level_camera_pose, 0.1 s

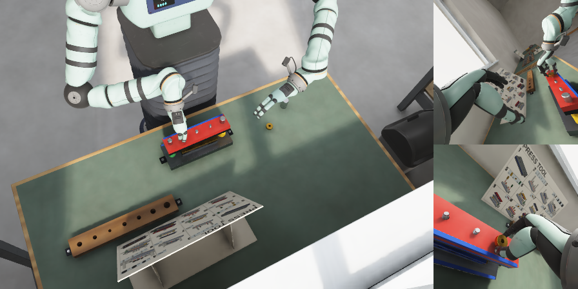R -69 1100 581, 2 100 0, 19 0 -98, 12, tips 12 22 104, 13 55 105, 5 37 53. L 190 975 613, -47 85 -23, 55 49 68, 69, tips 13 2 105, 20 -80 105, 5 -81 105. Base. Camera 1229, 4 89 45, 100 -4 0
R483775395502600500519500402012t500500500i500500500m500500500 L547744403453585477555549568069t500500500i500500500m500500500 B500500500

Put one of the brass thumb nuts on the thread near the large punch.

R483775395501600498510498401000t503517496i503484495 Lt500501500i500499500
